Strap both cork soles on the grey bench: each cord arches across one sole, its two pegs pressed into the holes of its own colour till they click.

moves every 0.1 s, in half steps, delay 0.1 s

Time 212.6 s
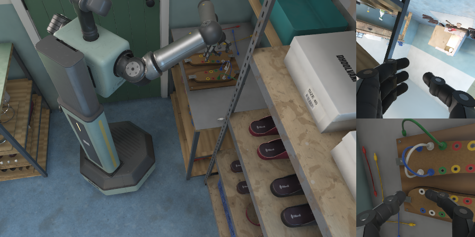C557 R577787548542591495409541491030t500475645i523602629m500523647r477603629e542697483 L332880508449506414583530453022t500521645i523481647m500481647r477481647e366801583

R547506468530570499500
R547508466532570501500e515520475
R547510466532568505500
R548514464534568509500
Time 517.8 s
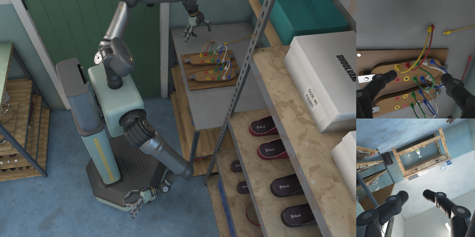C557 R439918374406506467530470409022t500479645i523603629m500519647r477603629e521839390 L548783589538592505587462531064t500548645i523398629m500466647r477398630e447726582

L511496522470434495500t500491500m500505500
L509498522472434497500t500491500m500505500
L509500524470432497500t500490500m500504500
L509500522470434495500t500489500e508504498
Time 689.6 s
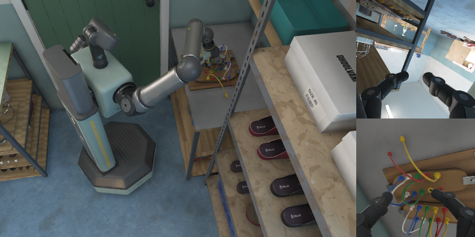C557 R564783519534594506407532518055t500456645i523602629m500529647r477602629e520710443 L342920527428507431568530433021t500520645i523399630m500481647r477398629e394840590

R521500471520562507500t500509500m500495500
R521500473522562507500t500510500m500497500e505506484
R521502473522564505500t500511500e497498486
R519500471520562505500t500512500m500498500e501502488
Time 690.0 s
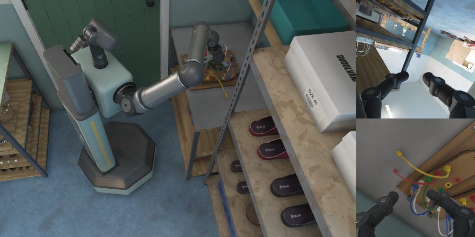C557 R569784513532595505425522563040t500466645i523602629m500524647r477602629e521711439 L342920527428507431568530433021t500520645i523399630m500481647r477398629e394840590

R521504471520562507500t500511497i500498502m500483494r500498502e511512486
R523506473520564507500t500501500i500501500m500499500r500501500
R521508473518564507500t500502500
R519508473518562507500t500501501
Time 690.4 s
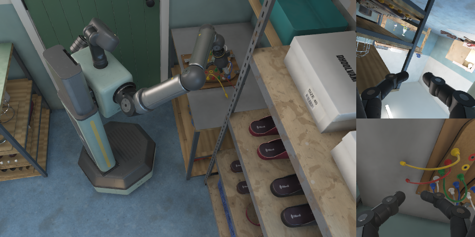C557 R574785507529595504462508592028t500473645i523603629m500519646r477603629e524714436 L342920527428507431568530433021t500520645i523399630m500481647r477398629e394840590

R519510473518564507500e504508490
R519510473518562507500e498500494
R517512473516564507500e504506494
R517516473514564507500e512516495
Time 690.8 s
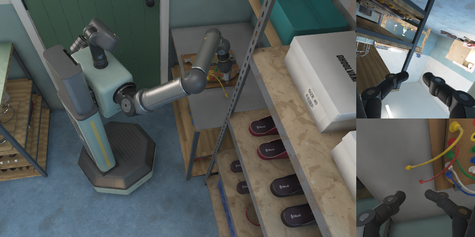C557 R578788501526596503509495599030t500475645i523601630m500522647r477601630e525716433 L342920527428507431568530433021t500520645i523399630m500481647r477398629e394840590

R519522473514564507500e516520497
R519526475514564509500e518522497
R519532475512562509500e520524499
R519538477510558508500e520526501
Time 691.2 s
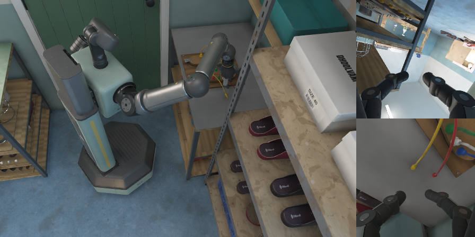C557 R582794496521598501555487583029t500475645i523601630m500522647r477601631e528721432 L342919527428507431568530433021t500520645i523399630m500481647r477398629e394840590

R515546481508546506500
R513546485504534504500
R508538490502520502500
R504528496
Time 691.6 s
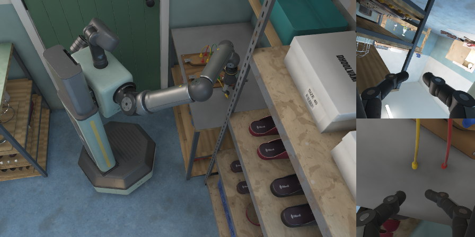C557 R585803492518598499575487565029t500475645i523601630m500522647r477601631e531725432 L342919526428507431568530433021t500520645i523399630m500481647r477398629e394840590

R500514500500502500500
hold
hold
hold
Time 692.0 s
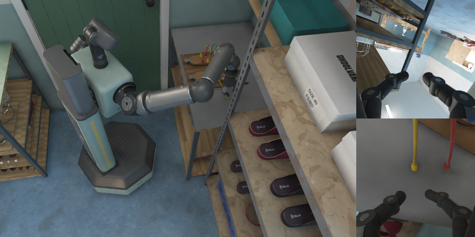C557 R586806492517598499576487563029t500475645i523601630m500522647r477601631e533727432 L342920527428507431568530433021t500520645i523399630m500481647r477398629e394840590

hold
R487512513502506494500
R477526529502512490500
R473530531503512488500
R477524527502510490500
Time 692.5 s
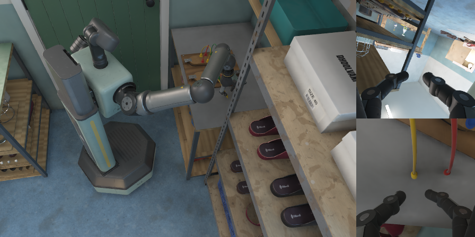C557 R582810497523597499579482558029t500475645i523601630m500522647r477601631e534729432 L342920527428507431568530433021t500520645i523399630m500481647r477398629e394840590

R485512515
R494502506500502498500
hold
hold
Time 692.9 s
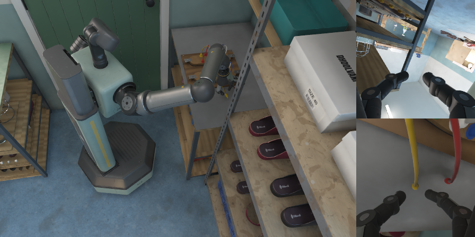C557 R581812499526597499580479556029t500475645i523601630m500522647r477601631e534729433 L342920527428507431568530433021t500520645i523399630m500481647r477398629e394840590

R502514498e502502506
R506530498t500502500i500501499m500499500e506508508
R506532498t500504499m500494499r500501499
R506526498500502500500t500502500m500499500
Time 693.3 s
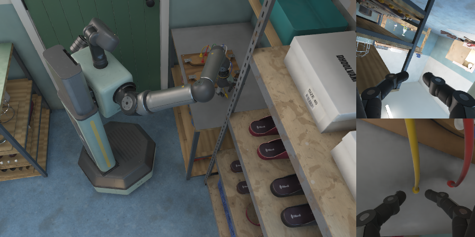C557 R582817499525597498581480556027t500476645i523601631m500521647r477601631e535731434 L342920527428507431568530433021t500520645i523399630m500481647r477398629e394840590

R504518498t500502499m500497499
R502510500t500509497i500499500m500487495r500499500
Rt500501500i500502498m500499500r500502498
Rt500504499i500502498m500495499r500502498
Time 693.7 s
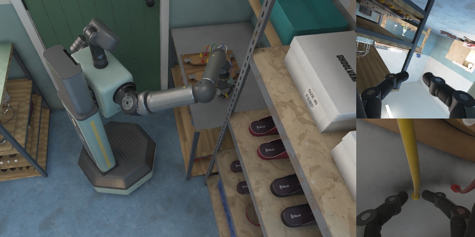C557 R583820499525597498581480555014t500482643i523598633m500513644r477598633e536732435 L342920527428507431568530433021t500520645i523399630m500481647r477398629e394840590

R498498498t500509497i500501499m500489496r500501499
Rt500500501i500504497m500501502r500504496
Rt500501502m500500503
Rt500505499i500503497m500492498r500504497
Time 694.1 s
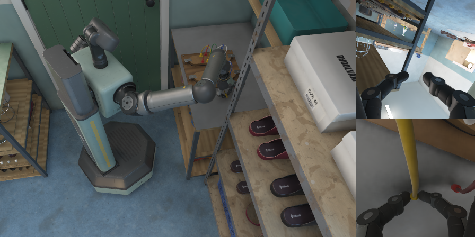C557 R583820499525597498581480555013t500483644i523599632m500513646r477598633e536732434 L342920527428507431568530433021t500520645i523399630m500481647r477398629e394840590

Rt500518493i500499501m500473486r500501499
Rt500527486i500495504m500462475r500497502
Ri500494505m500465477r500493505
Rt500523488i500493505m500468480
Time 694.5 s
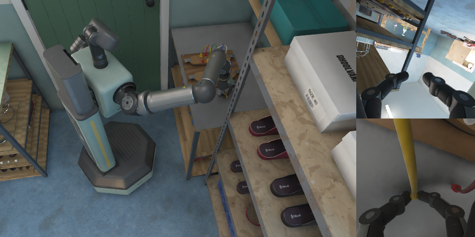C557 R583820499525597498581480555006t500486644i523596635m500509645r477596634e536732434 L342920527428507431568530433021t500520645i523399630m500481647r477398629e394840590

Rt500517492i500493505m500476487r500493505
Rt500511496i500494504m500484493r500493504
Rt500510496i500495503m500485493r500493504
R498494500500498500500r500493504
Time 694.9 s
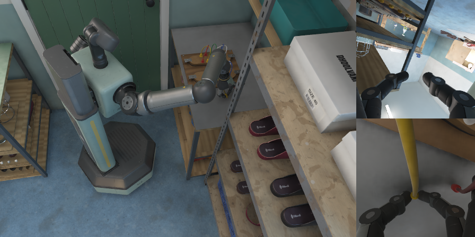C557 R583820499525597498581480555007t500485644i523588640m500510645r477588640e536732434 L342920527428507431568530433021t500520645i523399630m500481647r477398629e394840590

R500474502498490498500i500497502r500493504
R502450504494480496500i500497502r500493504
R502426510486462495500r500493503
R501412518480448497500i500499500e472450537
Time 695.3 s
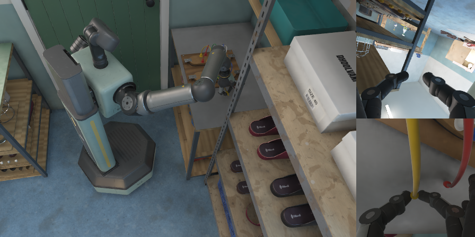C557 R583811500528596498570481568007t500485644i523585643m500510645r477580644e534728436 L342919526428507431568530433021t500520645i523399630m500481647r477398629e394840590

R499412528478438499500t500513495m500482492e468446547
R495420534476434499500t500515493m500478489e468452551
R493434534474432499500t500518492i500498501m500475486e470460551
R490442536474430499500t500520490i500496502m500471483e470464549
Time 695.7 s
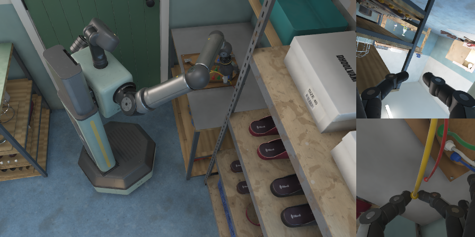C557 R583794507530595495529496596007t500486644i523584642m500510645r477577645e527717446 L342920527428507431568530433021t500520645i523399630m500481647r477398629e394840590

R486450537476428497500t500523488m500468480e472468541
R482456537478428497500t500525487m500465477e473472533
R478464537478428495500i500497501e473476525
R476472537478428493500t500524487e475478519
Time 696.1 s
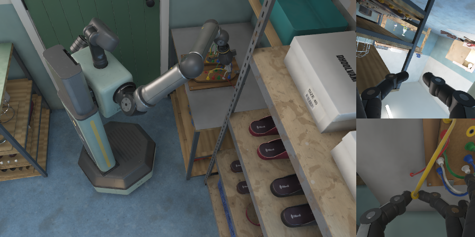C557 R580784516535594496476513596006t500487644i523580644m500510645r477577645e520710452 L342920527428507431568530433021t500520645i523399630m500481647r477398629e394840590

R474480537478426493500e477480513
R474488535478428493500e480482509
R473496533478430491500
R470500535478428491500e498500502
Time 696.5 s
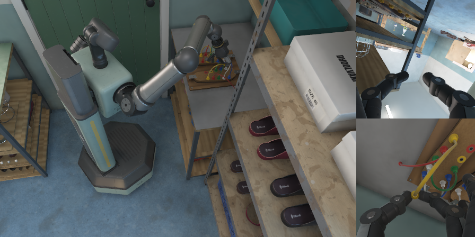C557 R575782524541591501432530567006t500487644i523578645m500510645r477577645e516706454 L342920527428507431568530433021t500520645i523399630m500481647r477398629e394840590

R471504533476428491500e504504502
R475510529474430491500e502500506
R477514529472430491500e505506512
R477518529470432491500e503508518
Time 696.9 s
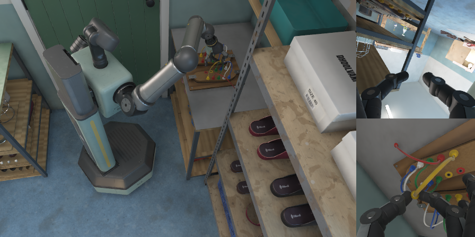C557 R569784531545589507411543515006t500487644i523578645m500510645r477577645e516707455 L342920527428507431568530433021t500520645i523399630m500481647r477398629e394840590

R479524525466432491500
R479526523462434490500e503508534
R483528521458436492500e500510546
R487532521454438494500
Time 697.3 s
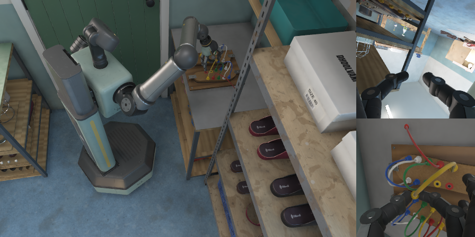C557 R565790537547588504420545459006t500487644i523578645m500510645r477577645e516708462 L342920527428507431568530433021t500520645i523399630m500481647r477398629e394840590

R491534520450444496500
R491536516446448498500
R495538514444452502500
R495540514444458504500
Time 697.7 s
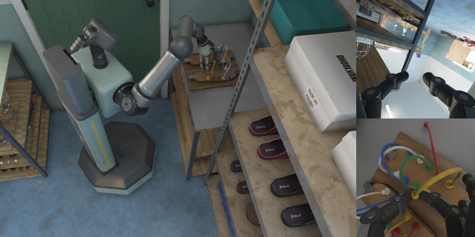C557 R564798540549586489446519418006t500487644i523578645m500510645r477577645e510710480 L342920527428507431568530433021t500520645i523399630m500481647r477398629e394840590

R495540512452466504500
R494538508460474504500
R492530504472484505500t500524487i500499500m500464476
R490526504484492503500t500522489m500466479
